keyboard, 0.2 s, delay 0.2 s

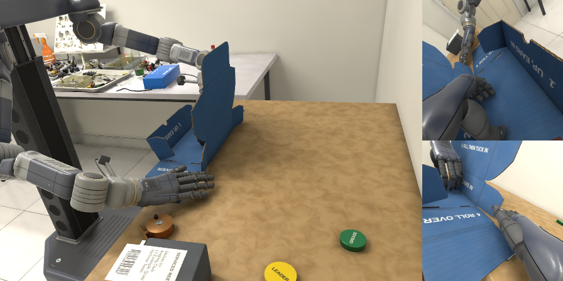R -149 509 669, 23 88 42, 91 -35 23, 28, tips 56 104 74, 26 140 101, 4 153 102, -18 145 98, -40 122 85. L -67 469 928, 11 99 -6, 33 2 94, 64, tips 14 -6 124, 21 -84 125, 4 -85 125, -13 -86 122, -28 -88 109. Base. Camera 1246, -6 46 88, 99 12 0

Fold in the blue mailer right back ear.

R> d12 f2 w13 k1 q1 l1 x1 L> x2
